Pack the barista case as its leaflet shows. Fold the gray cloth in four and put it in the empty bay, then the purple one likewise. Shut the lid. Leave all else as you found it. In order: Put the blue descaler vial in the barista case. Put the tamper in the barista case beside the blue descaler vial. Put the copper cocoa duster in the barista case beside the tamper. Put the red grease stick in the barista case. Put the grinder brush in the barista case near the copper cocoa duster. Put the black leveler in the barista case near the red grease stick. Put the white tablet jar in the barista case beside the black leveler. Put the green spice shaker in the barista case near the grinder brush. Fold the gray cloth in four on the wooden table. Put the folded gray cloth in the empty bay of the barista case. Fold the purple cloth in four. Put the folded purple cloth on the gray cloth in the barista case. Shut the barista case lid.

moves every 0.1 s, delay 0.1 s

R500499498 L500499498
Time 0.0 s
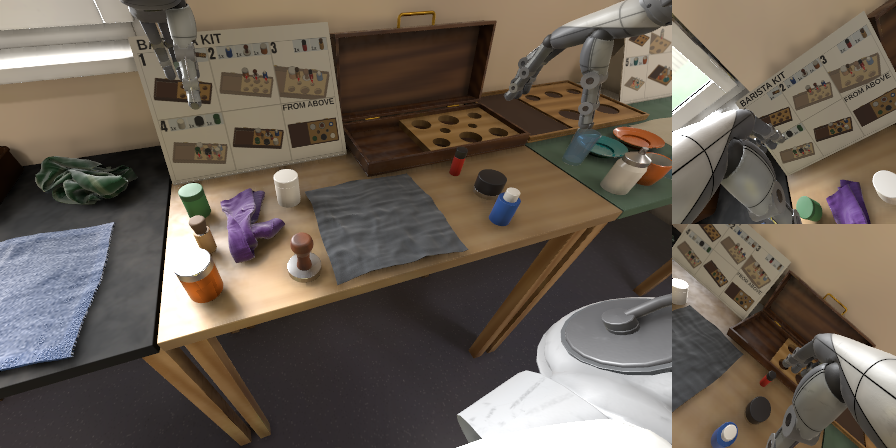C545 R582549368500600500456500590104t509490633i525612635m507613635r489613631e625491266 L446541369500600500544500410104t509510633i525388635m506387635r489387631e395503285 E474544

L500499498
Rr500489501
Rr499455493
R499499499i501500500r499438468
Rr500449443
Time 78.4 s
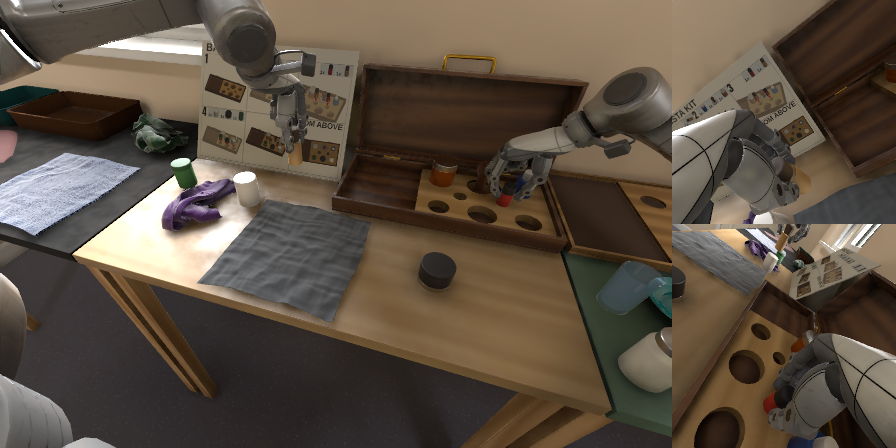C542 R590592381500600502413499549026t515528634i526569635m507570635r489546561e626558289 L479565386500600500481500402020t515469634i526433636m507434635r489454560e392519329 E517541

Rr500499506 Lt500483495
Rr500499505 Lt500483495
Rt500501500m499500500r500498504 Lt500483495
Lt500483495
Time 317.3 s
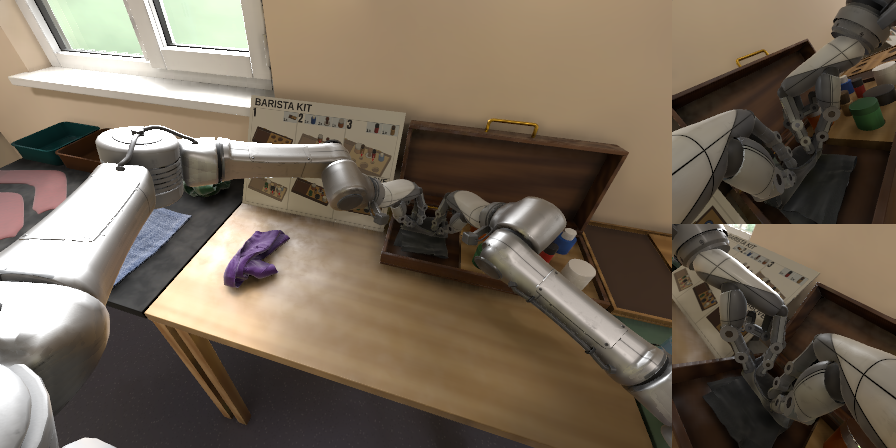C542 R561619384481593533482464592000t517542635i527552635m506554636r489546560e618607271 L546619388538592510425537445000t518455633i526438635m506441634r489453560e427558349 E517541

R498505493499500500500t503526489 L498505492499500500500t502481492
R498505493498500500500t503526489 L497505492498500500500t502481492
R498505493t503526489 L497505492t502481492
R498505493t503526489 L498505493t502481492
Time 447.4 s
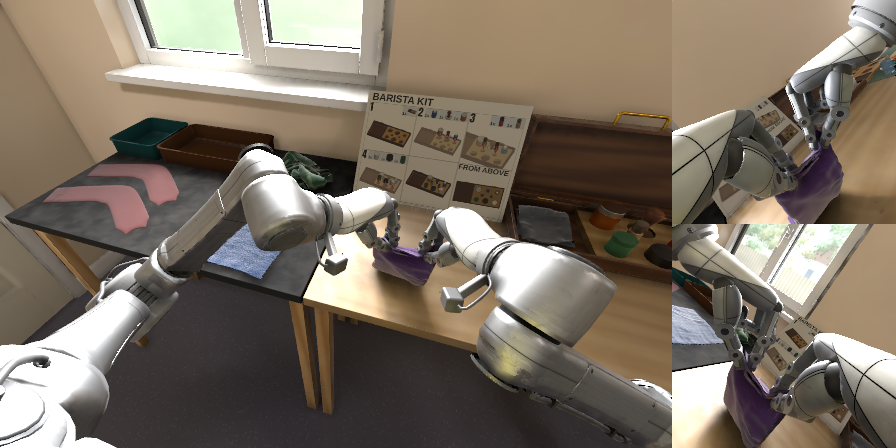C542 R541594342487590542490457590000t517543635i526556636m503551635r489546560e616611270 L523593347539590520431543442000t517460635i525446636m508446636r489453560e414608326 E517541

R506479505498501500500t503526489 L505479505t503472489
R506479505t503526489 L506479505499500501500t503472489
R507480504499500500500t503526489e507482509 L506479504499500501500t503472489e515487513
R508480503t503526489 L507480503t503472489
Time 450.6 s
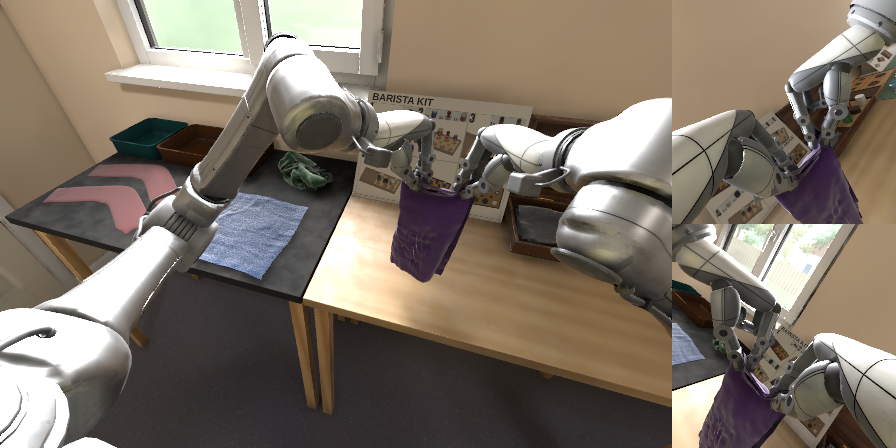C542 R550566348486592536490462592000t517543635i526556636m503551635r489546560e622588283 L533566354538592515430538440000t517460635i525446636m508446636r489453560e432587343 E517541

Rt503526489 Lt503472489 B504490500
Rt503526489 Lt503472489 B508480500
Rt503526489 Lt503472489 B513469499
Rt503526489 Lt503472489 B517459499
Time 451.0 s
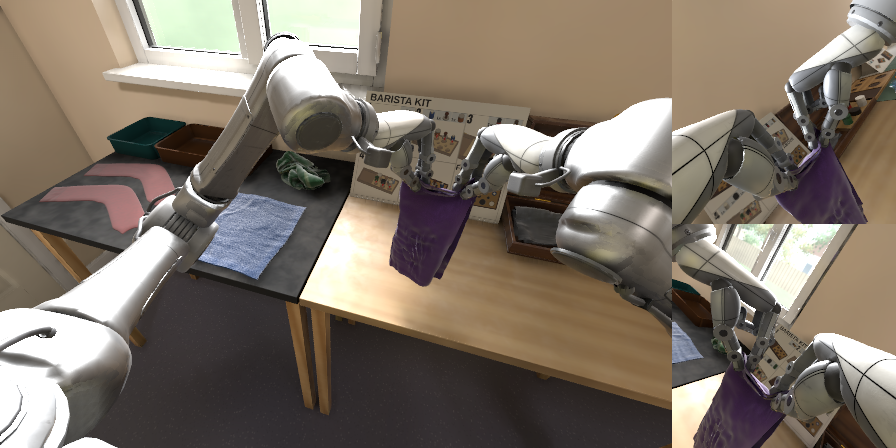C542 R551566348486592536490462592000t517543635i526556636m503551635r489546560e623588283 L533566354538591515430539440000t517460635i525446636m508446636r489453560e434587343 E517541

Rt503526489 Lt503472489 B520451499
Rt503526489 Lt503472489 B522445499
Rt503526489 Lt503472489 B524441498
Rt503526489 Lt503472489 B526438499
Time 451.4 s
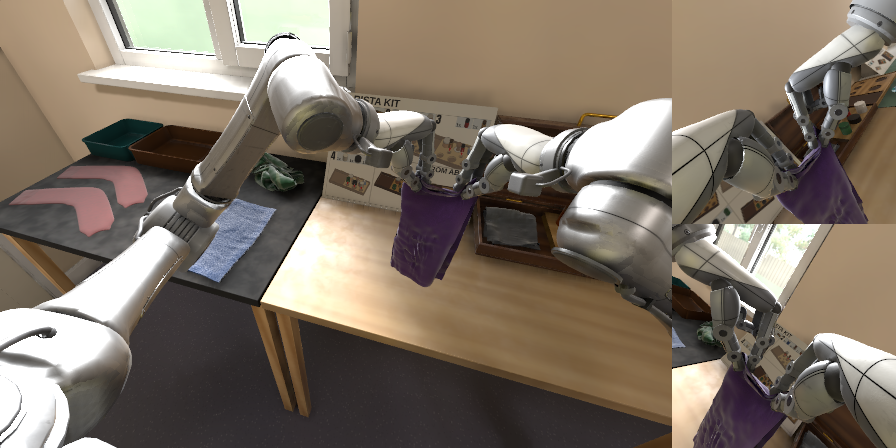C542 R551566348486592536490462592000t517543635i526556636m503551635r489546560e622588282 L533566354538591515430538440000t517460635i525446636m508446636r489453560e433587343 E517541

Rt503526489 Lt503472489 B526437499
Rt503526489 Lt503472489 B525439498
Rt503526489 Lt503472489 B524442498
Rt503526489 Lt503472489 B522447499
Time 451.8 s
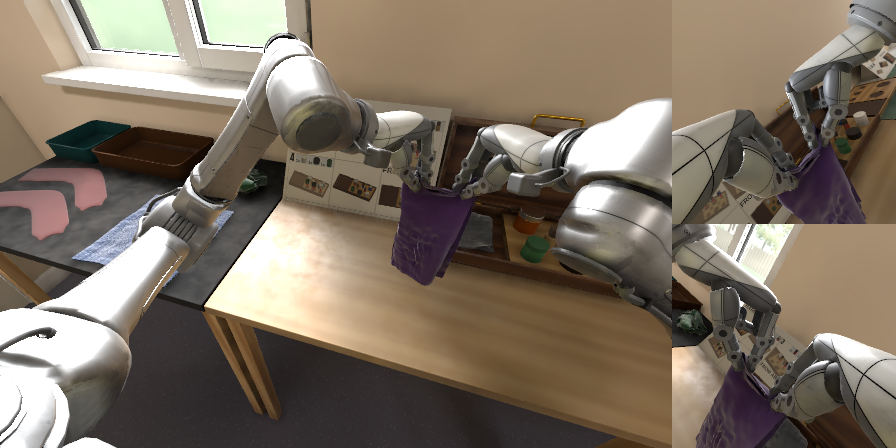C542 R550566348486592536490463592000t517543635i526556636m503551635r489546560e621588282 L533566354537592515430538440000t517460635i525446636m508446636r489453560e432587343 E517541

Rt503526489 Lt503472489 B519454499
Rt503526489 Lt503472489 B515463499
Rt503526489 Lt503472489 B511472499
Rt503526489 Lt503472489 B507483499
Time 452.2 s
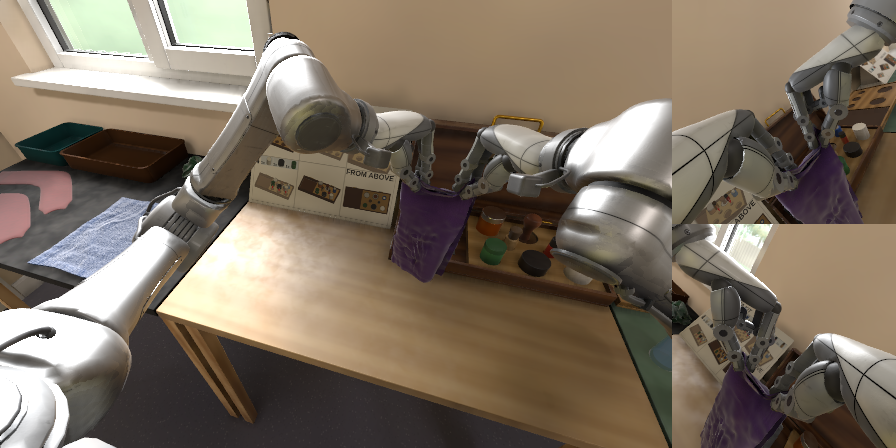C542 R550566348485592536490462592000t517543635i526556636m503551635r489546560e621588282 L533566354537592515430538440000t517460635i525446636m508446636r489453560e431587343 E517541

Rt503526489 Lt503472489
Rt503526489 Lt503472489
Rt503526489 Lt503472489
Rt503526489 Lt503472489
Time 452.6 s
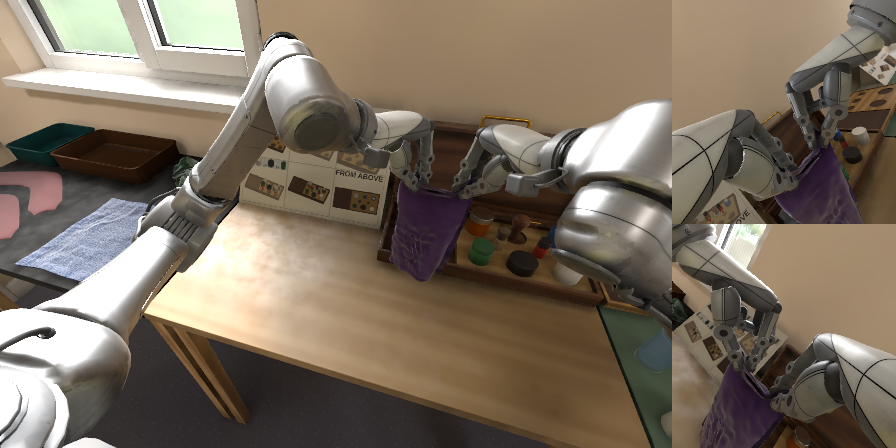C542 R550566348486592536490462592000t517543635i526556636m503551635r489546560e621588283 L532566354537592515430538440000t517460635i525446636m508446636r489453560e432587343 E517541

Rt503526489 Lt503472489
Rt503526489 Lt503472489
Rt503526489 Lt503472489
Rt503526489 Lt503472489
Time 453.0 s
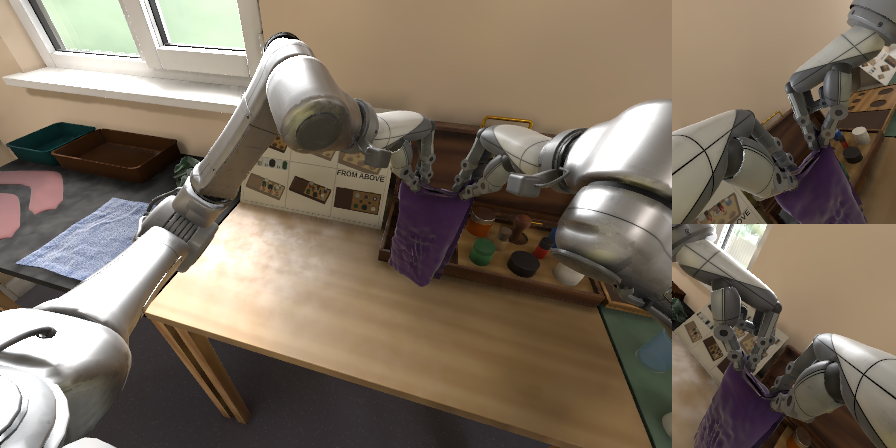C542 R550566348486592536490462592000t517543635i526556636m503551635r489546560e622588282 L533566354537592515430538440000t517460635i525446636m508446636r489453560e432587343 E517541

Rt503526489 Lt503472489
Rt503526489 Lt503472489
Rt503526489 L500499499t503472489
Rt503526489 Lt503472489
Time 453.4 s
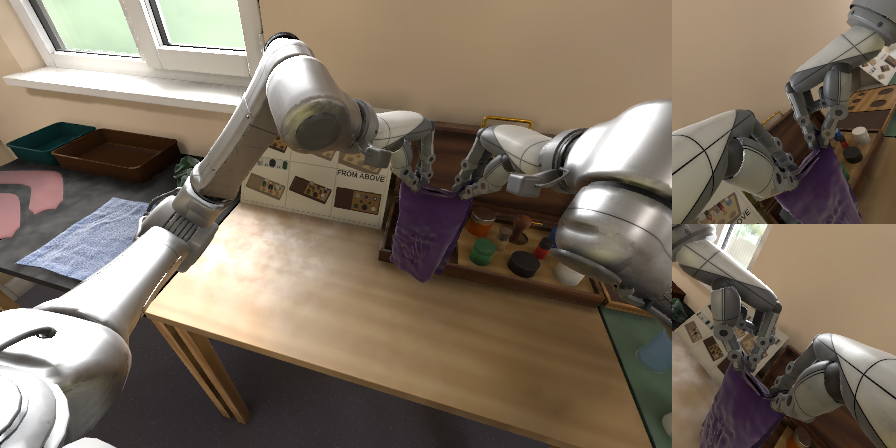C542 R550566348486592536490462592000t517543635i526556636m503551635r489546560e622588282 L533566354538591515430538440000t517460635i525446636m508446636r489453560e432587343 E517541

Rt503526489 Lt503472489
Rt503526489 Lt503472489
Rt503526489 Lt503472489
Rt503526489 Lt503472489
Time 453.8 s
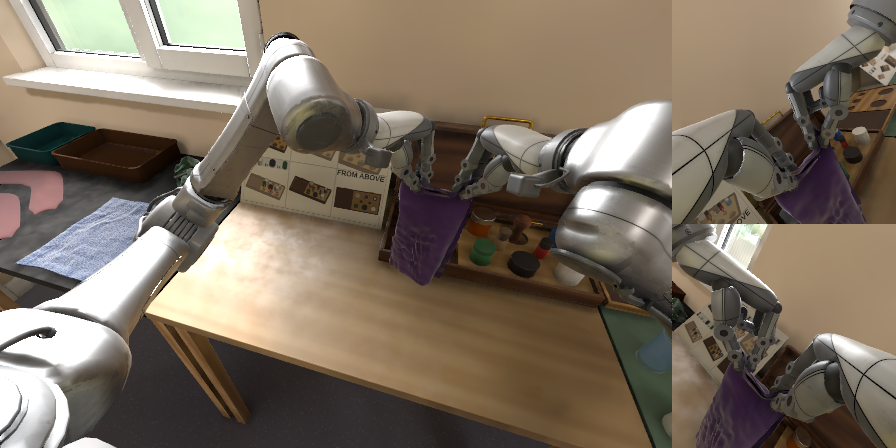C542 R550566348486592536490462592000t517543635i526556636m503551635r489546560e622588282 L533566354538591515430538440000t517460635i525446636m508446636r489453560e432587343 E517541

Rt503526489 Lt503472489
Rt503526489 Lt503472489
Rt503526489 Lt503472489
Rt503526489 Lt503472489
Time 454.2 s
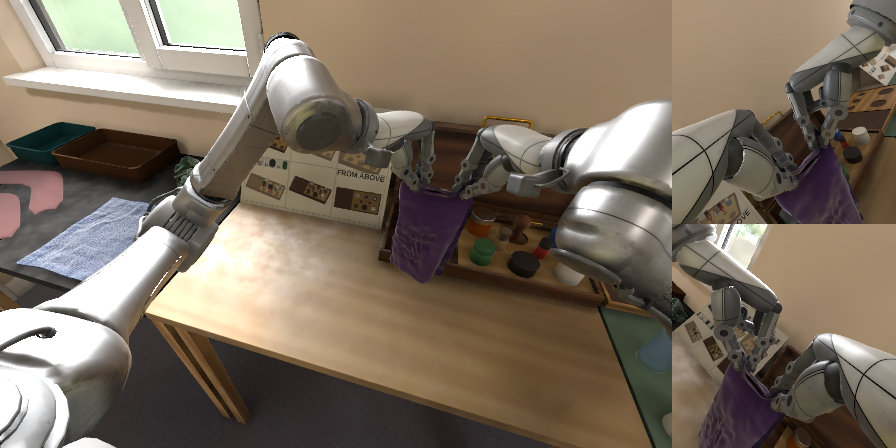C542 R550566348486592536490462592000t517543635i526556636m503551635r489546560e622588282 L533566354538591515430538440000t517460635i525446636m508446636r489453560e432587343 E517541

Rt503526489 Lt503472489
Rt503526489 Lt503472489
Rt503526489 Lt503472489
R500502499t503526489 L499502499t503472489
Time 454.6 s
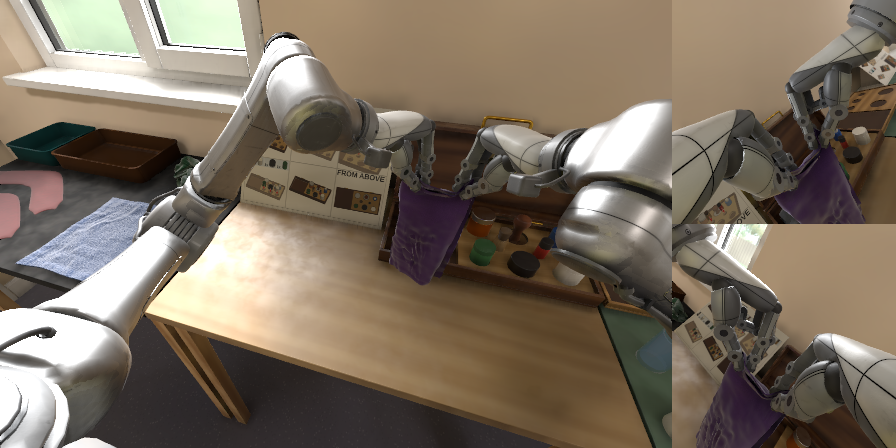C542 R550566348486592536490462592000t517543635i526556636m503551635r489546560e622588282 L533566354538591515430538440000t517460635i525446636m508446636r489453560e432587343 E517541

R500506499t503526489 L499506499t503472489
R500511500t503526489 L500511499t503472489
R501514500500499500500t503526489 L500514500500499500500t503472489
R501516500t503526489 L500516500t503472489
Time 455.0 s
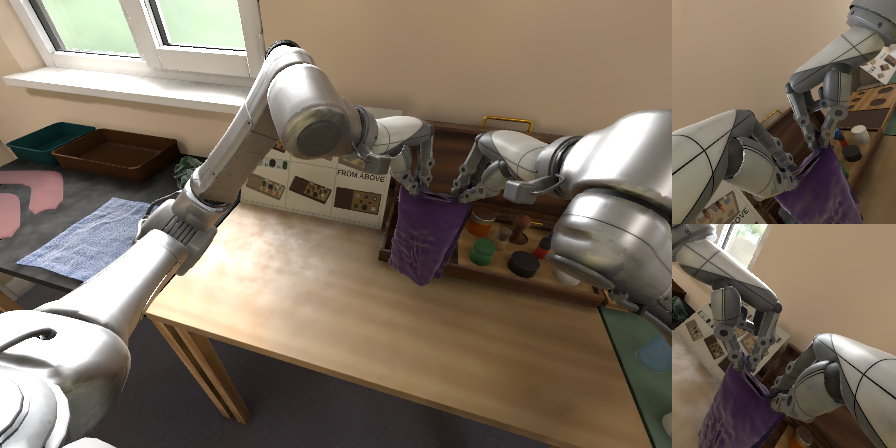C542 R550569348486592536490463592000t517543635i526556636m503551635r489546560e622590281 L533569354538591515430538440000t517460635i525446635m508446636r489453560e431588342 E517541

R501517500t503526489 L500516500t503472489
R501516502t503526489 L500516502t503472489e497514492
R501515504t503526489 L501515504t503472489e498513493
R503513506t503526489 L502513505t503472489e499511494
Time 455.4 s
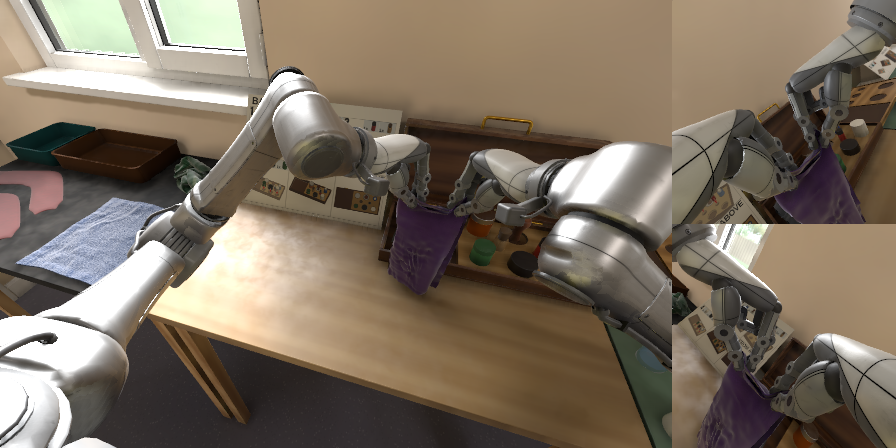C542 R551576349485592536489463592000t517543635i526556636m503551635r489546560e622596277 L533576355537591515431538439000t517460635i525446636m508446636r489453560e429594339 E517541

R503511507t503526489 L502511507500499500500t503472489
R503510509t503526489 L502510509t503472489
R503510510t503526489 L502510510t503472489
R503508511t503526489 L503508511t503472489
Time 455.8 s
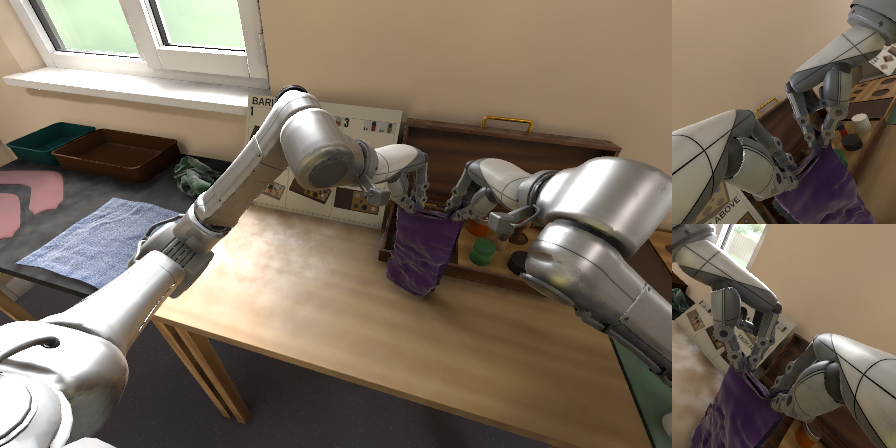C542 R552582353485592536490463592000t517543635i526556636m503551635r489546560e622599275 L534581358537592515431538438000t517460635i525446636m508446636r489453560e429597337 E517541

R504507512t503526489 L503507512t503472489
R504506512501499500500t503526489 L503506512t503472489e497498501
R504506511t503526489 L503506512501500500500t503472489e493491503
R504504511501500500500t503526489 L503504512t503472489e494491503
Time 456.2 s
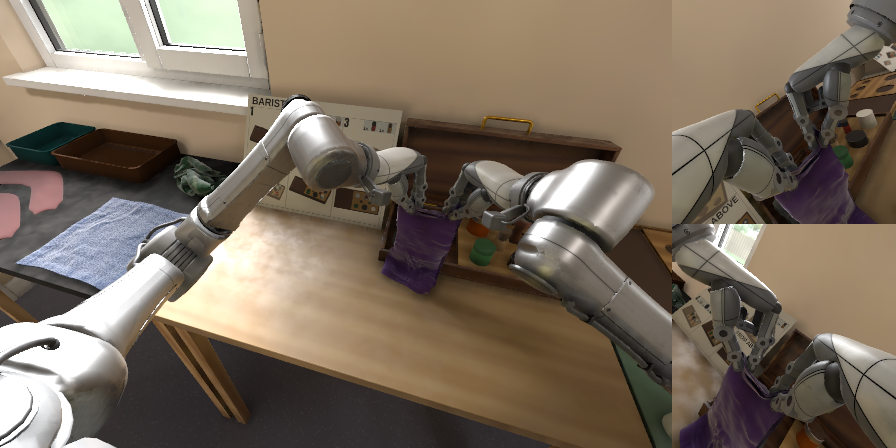C542 R553585358485592536489463592000t517543635i526556636m503551635r489546560e621601274 L536585363537592515431538438000t517460635i525446635m508446636r489453560e428598337 E517541

R504503512t503526489 L503503511t503472489
R504503512t503526489 L503502512501500499500t503472489
R504502513501500500500t503526489 L504501513t503472489
R504501513t503526489 L504501513t503472489
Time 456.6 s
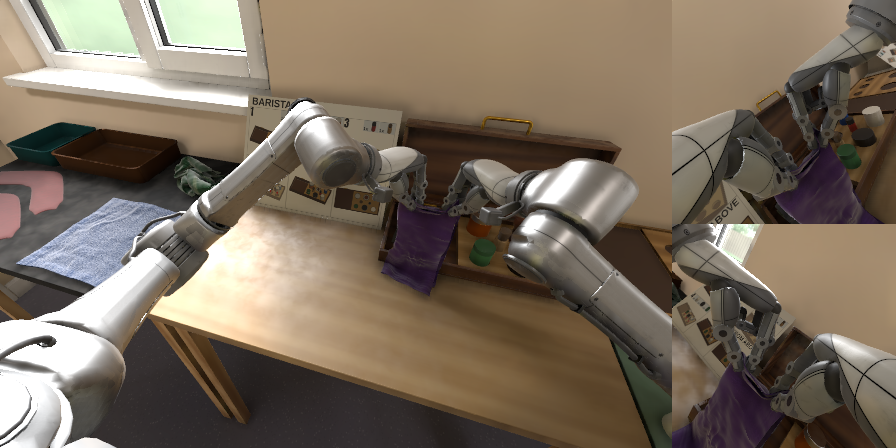C542 R555588364485592536489462592000t517543635i526556636m503551635r489546560e621601274 L538587369538591516431539439000t517460635i525446636m508446636r489453560e427596338 E517541

R504501512501500499500t503526489 L503502513501500500500t503472489e500494504
R503502512t503526489 L503502512t503472489e497491505
R503502512501500500500t503526489 L503501512t503472489e497489505
R503502511502500500500t503526489 L503502511501500500500t503472489e498490504
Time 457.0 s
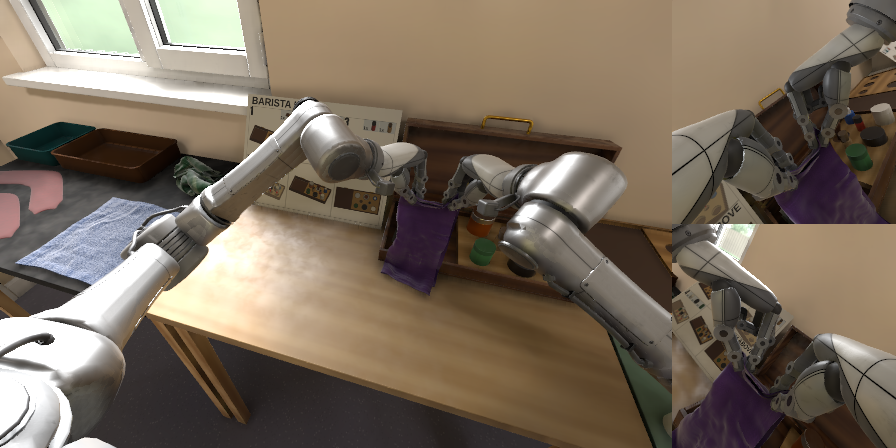C542 R557588369486592537488462592000t517543635i526556636m503551635r489546560e620600275 L539588375538591517431540439000t517460635i525446636m508446636r489453560e427593339 E517541

R504503511t503526489 L503502511t503472489e499492503
R504503511t503526489 L503503511501500499500t503472489e500493503
R504503511t503526489 L503503512501500499500t503472489e500493503
R503503511t503526489 L503503512t503472489e503495503
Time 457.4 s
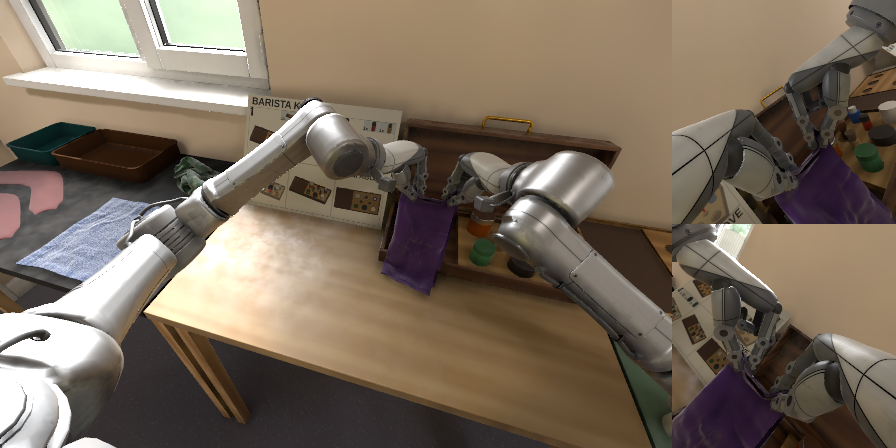C542 R558590375486591538488460591000t517543635i526556636m503551635r489546560e619601276 L541590380538591518431540440000t517460635i525446635m508446636r489453560e426589341 E517541

R503503511501500499500t503526489 L503502511t503472489
R504502511t503526489 L503502510501500500500t503472489
R504501511501501500500t503526489 L503502511t503472489e502494503
R503501510t503526489 L503501510t503472489e501490504
